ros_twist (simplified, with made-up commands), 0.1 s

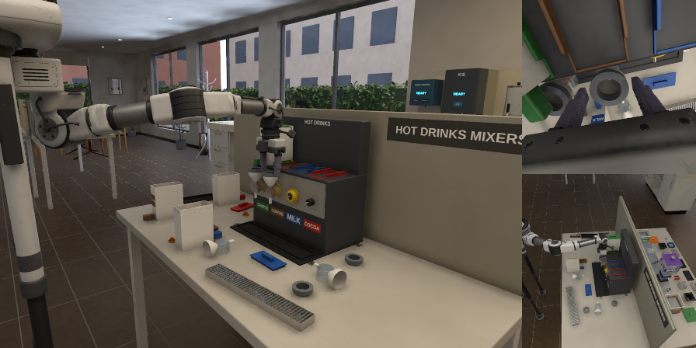R 859 -151 985, 0 0 -100, 0 -100 0, 66. Base. Camera 91 -1110 1246, 59 78 -21, 80 -60 0

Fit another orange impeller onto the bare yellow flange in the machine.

twist: {linear: {x: -0.001, y: 0.000, z: 0.129}, angular: {x: 0.00, y: 0.00, z: 0.00}}
gripper: {position: 0.066}
cmd_vel: {linear: {x: 0.000, y: 0.000}, angular: {z: 0.00}}
